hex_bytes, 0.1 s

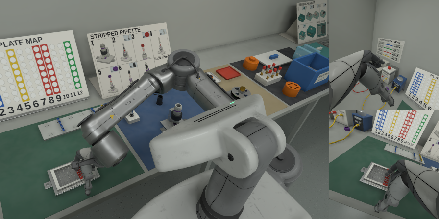R -190 724 469, -20 95 -24, -49 11 87, 64, tips 10 -4 134, 16 106 135, 7 47 80, -11 44 71. L -421 374 371, -28 62 73, 94 31 9, 104, tips 9 10 133, 25 -112 135, 6 -113 135, -11 -113 131. Base. Camera 765, 7 65 76, 99 -11 0

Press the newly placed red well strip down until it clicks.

80080080080080080060A800800800800800800800800800800800800800800800800800800000800800800800800800800800800800800800800800800
